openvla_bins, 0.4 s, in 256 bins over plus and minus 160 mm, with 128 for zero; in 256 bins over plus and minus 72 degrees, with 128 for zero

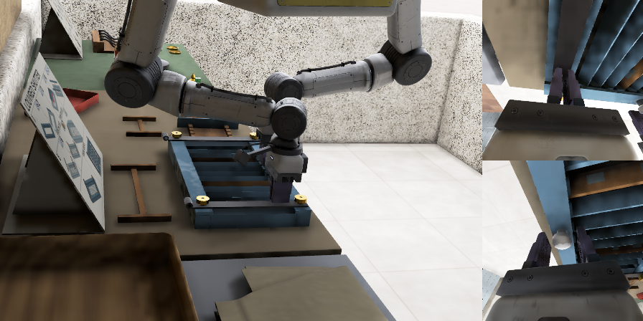R 82 -4 1562, -9 93 36, -97 0 -24, 46. L 82 75 1369, -10 93 36, -23 -37 90, 7. Base. Camera 1412, 9 -93 -36

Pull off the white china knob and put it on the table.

128 134 130 128 128 128 126 127 132 129 128 128 128 23 128 128 128
